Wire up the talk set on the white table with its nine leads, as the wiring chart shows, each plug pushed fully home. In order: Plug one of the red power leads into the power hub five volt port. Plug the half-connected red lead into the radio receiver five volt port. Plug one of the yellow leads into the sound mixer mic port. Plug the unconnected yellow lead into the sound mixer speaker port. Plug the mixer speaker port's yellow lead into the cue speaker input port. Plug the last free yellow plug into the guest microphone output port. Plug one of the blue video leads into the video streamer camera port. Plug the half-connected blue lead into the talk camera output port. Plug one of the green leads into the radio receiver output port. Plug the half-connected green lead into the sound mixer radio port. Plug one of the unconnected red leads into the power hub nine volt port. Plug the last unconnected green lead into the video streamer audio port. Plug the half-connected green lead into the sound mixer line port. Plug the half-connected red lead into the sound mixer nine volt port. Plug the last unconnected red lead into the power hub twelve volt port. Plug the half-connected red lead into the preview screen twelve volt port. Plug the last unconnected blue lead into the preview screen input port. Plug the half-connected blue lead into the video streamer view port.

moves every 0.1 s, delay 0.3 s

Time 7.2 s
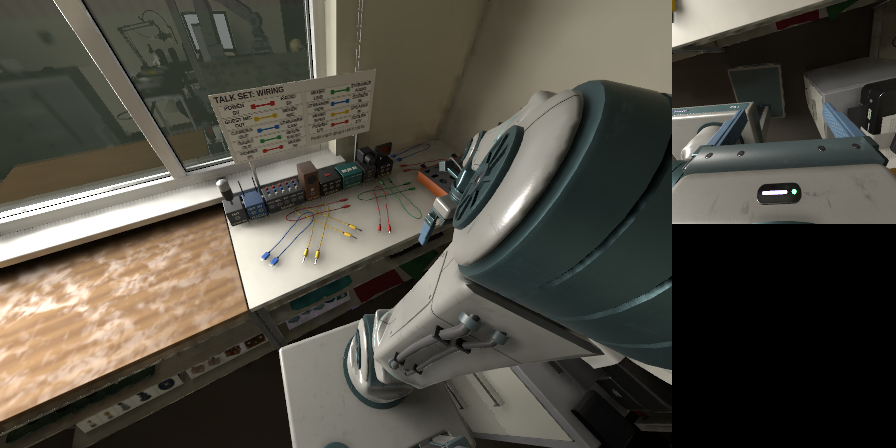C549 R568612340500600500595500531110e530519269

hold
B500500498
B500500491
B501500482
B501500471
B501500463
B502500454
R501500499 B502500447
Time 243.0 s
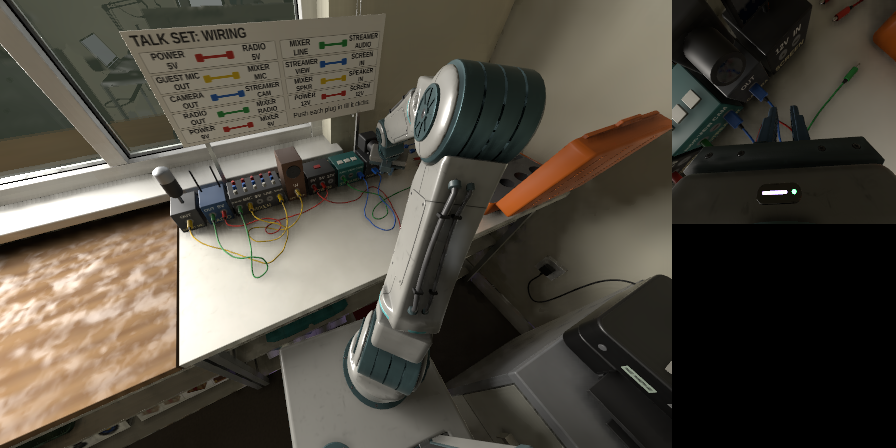C549 R547618418517587546593500464018e536526312

R547501508500529499500
R545501507501528499500
R537501506501523499500
R527501504500516499500
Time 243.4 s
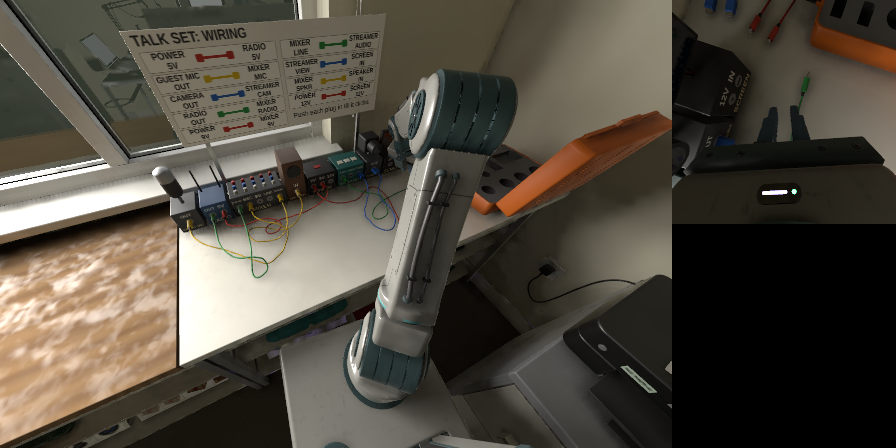C549 R567619421535587534571500429018e536530320

R515500503500509499500
R505500501
hold
hold
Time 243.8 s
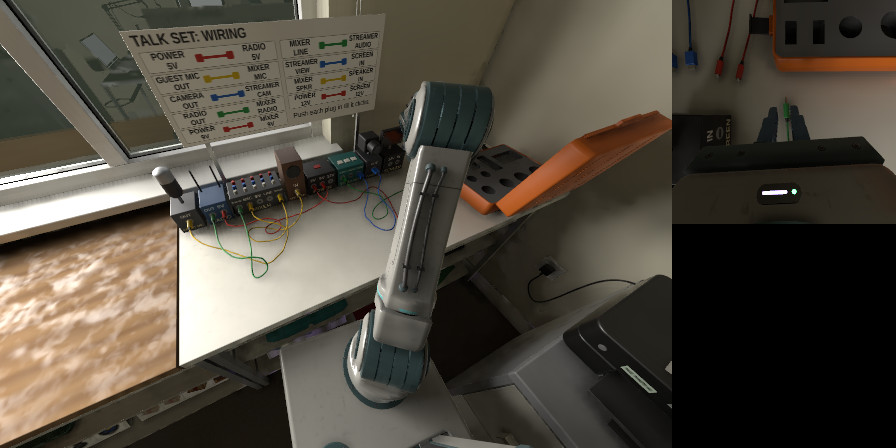C549 R581619423544587523547499412018e538536329

R500510500500499500505
R499520499500498501500
R499528498
R500528498500498500500e504506507
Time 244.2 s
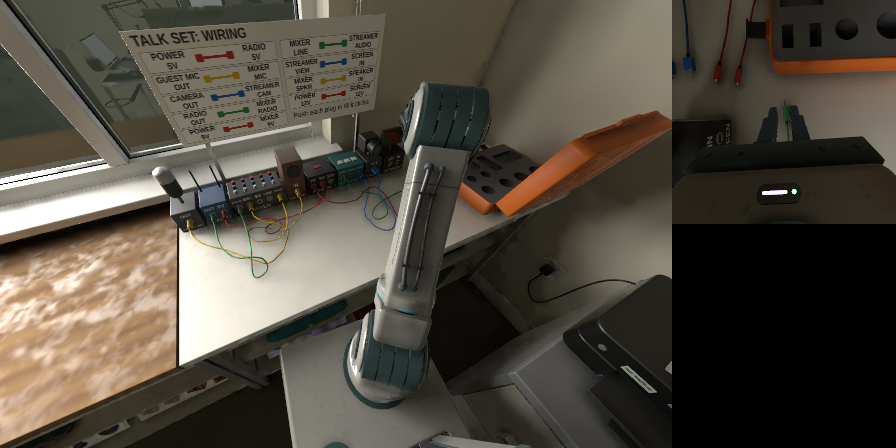C549 R582619423545586523546500411018e538536330

R499525499
R500518499
R499509500501500500503
R500503500
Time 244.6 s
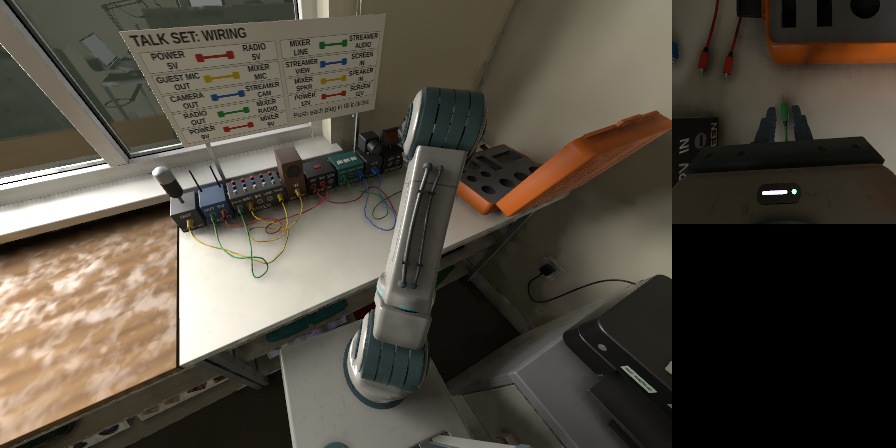C549 R582630423544587524548500413023e538538333

R500500500500500500494
hold
hold
hold
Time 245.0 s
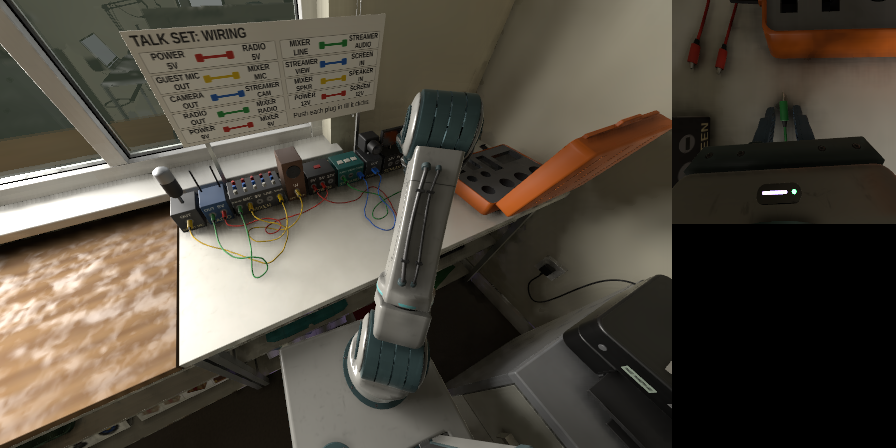C549 R581634423544587524548500412026e539540334

hold
R500500500500500500480
hold
hold
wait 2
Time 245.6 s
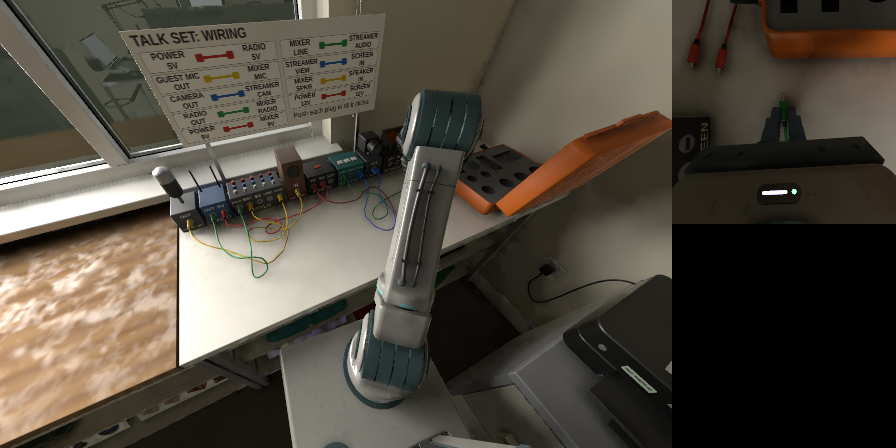C549 R581634423544587524548500412010e539540334

hold
R500493500
R500481500
R500465500
R500452500
R500445500
R499443500
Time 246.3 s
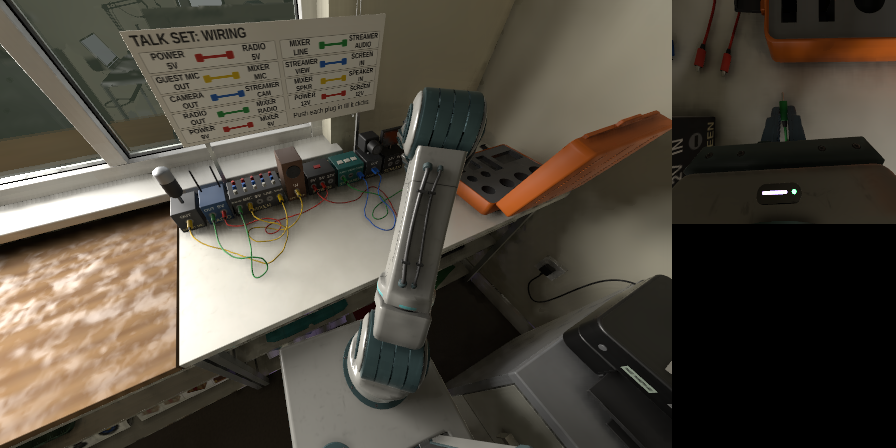C549 R581629422544587524548500413010e539539333

R492447498500497500500
R480454494500493500500
R466468489500489500500
R455487486500486500500
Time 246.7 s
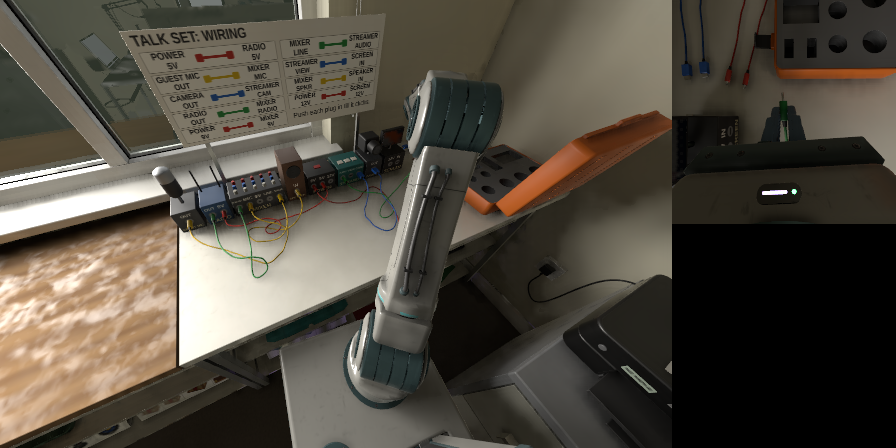C549 R581607422543587524549500413010e538534326

R450501484500484500500
R447508484500483500500
R447510483500483500500
R447511484499483500500
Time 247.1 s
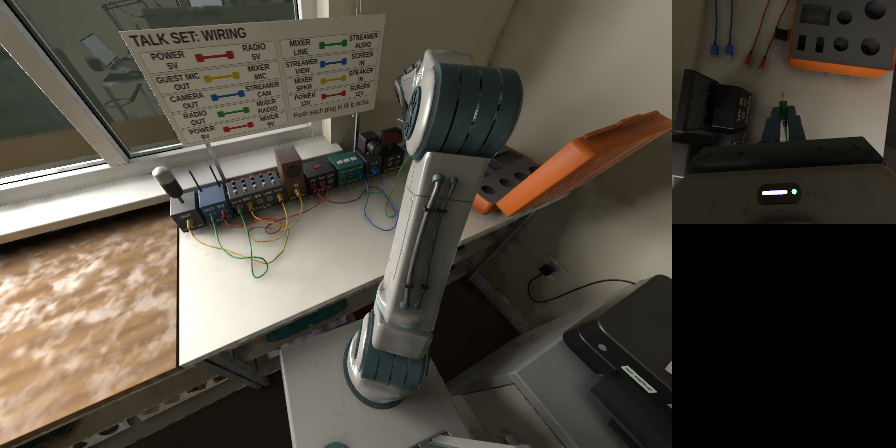C549 R566596418539587532563500422010e534528316

R448510483499483501500
R448510484500483501500
R449510483500484501500
R448511484500483500500
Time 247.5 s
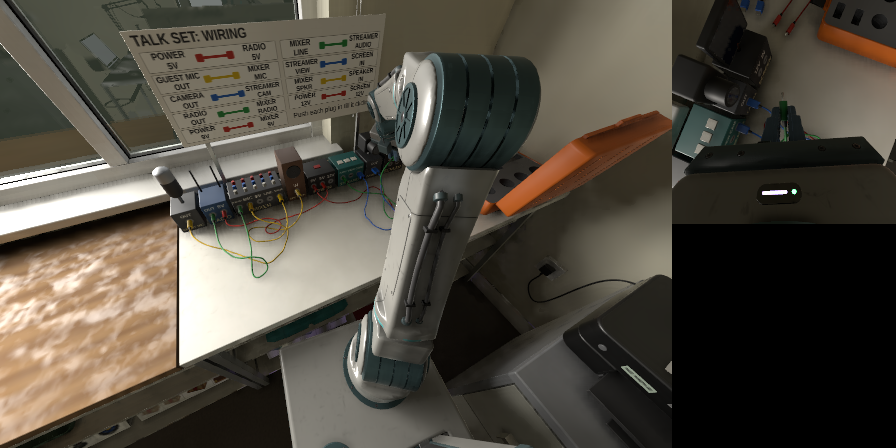C549 R545600411531586540580500439010e528523305

R448510484500483500500
R448510483500483500500
R448510483499483501500
R448511483499483501500
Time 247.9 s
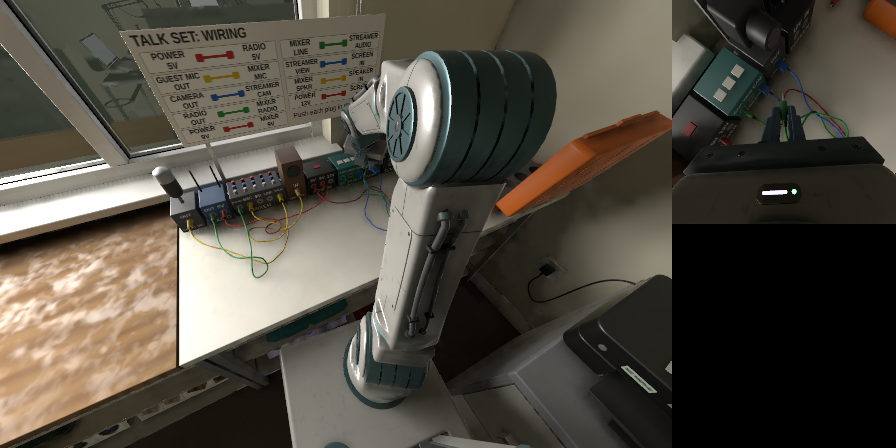C549 R523605404520586546592500460010e525521298

R448511484500483500500
R448510484500483500500
R448510484500483501500
R448510483500484501500
